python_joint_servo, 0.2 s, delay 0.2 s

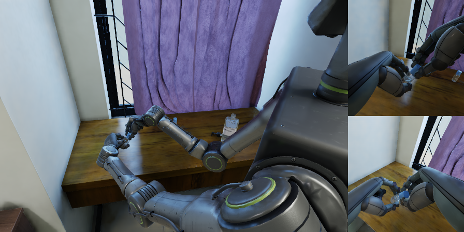R joints 29 -6 90 -18 -73 47, 768 -146 959, 28 26 -93, 83 -55 10, 14, tips 18 39 148, 29 72 148, 7 71 148, -12 52 67, -26 49 61. L joints 43 -8 45 55 -38 -16, 786 -125 912, 0 -74 -68, -95 20 -23, 21, tips 17 -37 147, 28 -75 149, 7 -77 149, -12 -51 67, -26 -49 60. Torso joints 863. Camera 133 445 1638, 44 -71 -54, -84 -54 4
right.servo_j([0.508, -0.100, 1.577, -0.314, -1.270, 0.827])
right.gripper.move(0.014)
right.move_thumb(0.018, 0.039, 0.148)
right.move_index(0.029, 0.072, 0.148)
right.move_middle(0.007, 0.071, 0.148)
right.move_ring(-0.012, 0.052, 0.067)
right.move_little(-0.026, 0.049, 0.061)
left.servo_j([0.747, -0.145, 0.781, 0.956, -0.656, -0.272])
left.gripper.move(0.021)
left.move_thumb(0.017, -0.037, 0.147)
left.move_index(0.028, -0.075, 0.149)
left.move_middle(0.007, -0.077, 0.149)
left.move_ring(-0.012, -0.051, 0.067)
left.move_little(-0.026, -0.049, 0.060)
torso.move(0.863)

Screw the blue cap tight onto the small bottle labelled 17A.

right.servo_j([0.517, -0.106, 1.563, -0.344, -1.295, 0.885])
right.gripper.move(0.000)
right.move_thumb(0.023, 0.073, 0.134)
right.move_index(0.025, 0.054, 0.141)
right.move_middle(0.007, 0.056, 0.142)
left.servo_j([0.746, -0.144, 0.784, 0.956, -0.659, -0.268])
left.gripper.move(0.007)
left.move_thumb(0.022, -0.069, 0.135)
left.move_index(0.026, -0.059, 0.143)
left.move_middle(0.006, -0.059, 0.142)
left.move_ring(-0.012, -0.051, 0.066)
